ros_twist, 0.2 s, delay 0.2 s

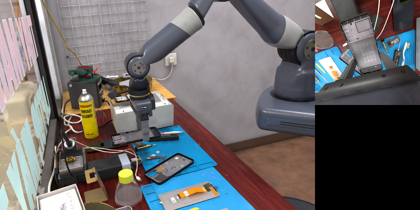R 485 372 114, 0 0 -100, 70 -71 0, 73. Camera 36 1056 517, 46 -81 -36, -88 -47 -7

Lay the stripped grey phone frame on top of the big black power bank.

twist: {linear: {x: 0.073, y: 0.123, z: -0.065}, angular: {x: 0.01, y: 0.00, z: 0.04}}
gripper: {position: 0.069}
